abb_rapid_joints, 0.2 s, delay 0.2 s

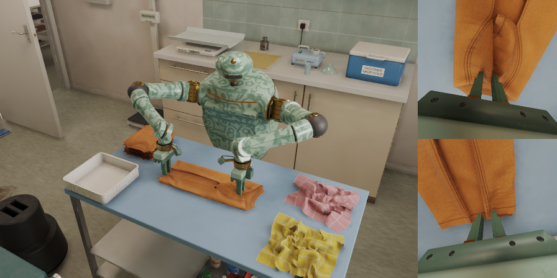R joints 127 31 -114 101 -103 87 -51, 549 -140 23, 3 1 -100, 100 1 3, 18. L joints 132 44 -118 108 -103 88 -56, 531 214 33, 2 -1 -100, -100 -1 -2, 18. Torso joints 165. Base. Camera 1613 669 1001, -75 -41 -52, -48 88 -2
T_ROB_R: MoveAbsJ [126.9,31.4,-113.8,101.1,-102.5,86.6,-51.1], vmax, fine, tool0;
T_ROB_R: g_MoveTo 18.4;
T_ROB_L: MoveAbsJ [131.8,43.8,-117.8,108.3,-103.3,88.2,-56.4], vmax, fine, tool0;
T_ROB_L: g_MoveTo 18.4;
Set_torso [164.9];
Set_base [0.0,0.0,0.0];

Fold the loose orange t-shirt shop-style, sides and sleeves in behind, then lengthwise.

T_ROB_R: MoveAbsJ [127.7,32.3,-113.6,104.4,-101.9,87.8,-49.7], vmax, fine, tool0;
T_ROB_L: MoveAbsJ [132.9,45.0,-117.7,111.7,-102.9,89.8,-55.1], vmax, fine, tool0;
Set_base [0.0,-0.1,0.0];
